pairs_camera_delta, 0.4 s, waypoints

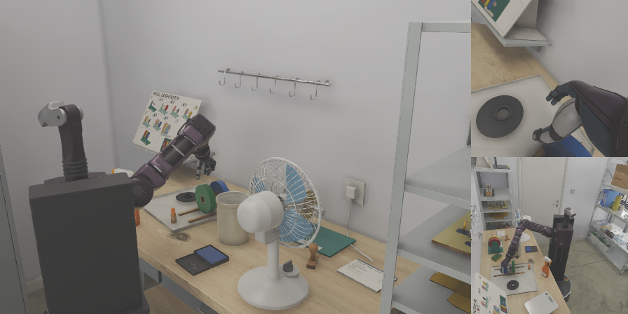R -140 77 1904, -16 93 34, 46 -23 86, 56, tips 13 5 105, 20 73 105, 6 73 105, -8 34 56, -18 33 50. Base. Camera 783, -1 -95 -31

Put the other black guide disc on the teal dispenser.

position x=-70 y=+55 z=+52 rotation rx=-0.5 ry=-16.9 rz=-16.6 thumb thumb_x=+0 thumb_y=+1 thumb_z=+0 index index_x=+0 index_y=-1 index_z=+0 middle middle_x=+0 middle_y=-2 middle_z=+0 ring ring_x=+0 ring_y=+0 ring_z=-1 little little_x=+0 little_y=+0 little_z=-1
